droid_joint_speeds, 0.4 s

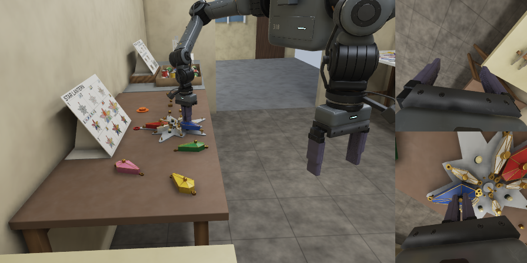R joints 81 69 -123 110 -51 -16 -86, 336 -392 66, 0 0 -100, 53 -85 0, 12. L joints -4 108 -17 129 -62 1 37, 300 450 244, 0 0 -100, 100 0 0, 94. Torso joints 665. Base. Camera 742 837 545, -32 -86 -39, -93 36 -4

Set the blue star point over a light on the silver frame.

[-0.08, -0.05, -0.01, -0.08, 0.09, 0.00, -0.03, 1.00, 0.00, 0.00, 0.00, 0.00, 0.00, 0.00, 0.00, 0.00, 0.000, 0.000, 0.000, 0.000]
